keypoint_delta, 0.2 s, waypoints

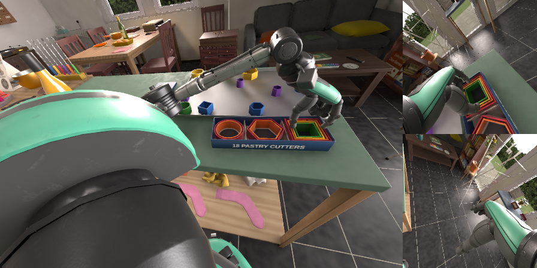R 469 -11 -87, 0 100 -1, 84 1 55, 96, tips 15 -12 123, 21 106 124, 4 106 125, -13 107 122, -28 104 102. L 252 300 297, -1 100 -2, -99 -1 17, 39, tips 15 -9 124, 15 -84 125, 6 -44 67, -10 -41 59, -22 -41 53. Base. Head 57 40. Camera 355, -10 70 70, 99 14 0

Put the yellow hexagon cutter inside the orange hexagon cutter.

R500500499501501502501500502 L500490503495500500504500500t500499500i500501500m500500506r500501505l501501504 B500500500 E499500
